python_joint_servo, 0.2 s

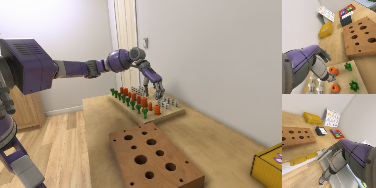R joints 156 20 -80 132 -88 100 -69, 355 16 282, 0 0 -100, 100 0 0, 96, tips 15 -12 123, 21 106 124, 4 106 125, -13 107 122. L joints -3 75 54 90 91 -72 -21, 430 557 138, -1 -1 -100, -99 15 1, 52, tips 15 -13 125, 24 -79 126, 6 -80 125, -10 -40 66. Torso joints 312. Base. Camera 781 -59 391, -53 78 -32, 84 55 -5
right.servo_j([2.722, 0.356, -1.389, 2.296, -1.532, 1.739, -1.206])
right.gripper.move(0.096)
right.move_thumb(0.015, -0.012, 0.123)
right.move_index(0.021, 0.106, 0.124)
right.move_middle(0.004, 0.106, 0.125)
right.move_ring(-0.013, 0.107, 0.122)
left.servo_j([-0.048, 1.308, 0.942, 1.571, 1.589, -1.254, -0.370])
left.gripper.move(0.052)
left.move_thumb(0.015, -0.013, 0.125)
left.move_index(0.024, -0.079, 0.126)
left.move_middle(0.006, -0.080, 0.125)
left.move_ring(-0.010, -0.040, 0.066)
torso.move(0.312)
base.move(0.000, 0.000, 0.000)

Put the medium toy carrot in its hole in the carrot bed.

left.servo_j([-0.039, 1.374, 0.829, 1.459, 1.669, -1.158, -0.470])
left.gripper.move(0.047)
left.move_thumb(0.015, -0.016, 0.125)
left.move_index(0.024, -0.076, 0.126)
left.move_middle(0.006, -0.076, 0.125)
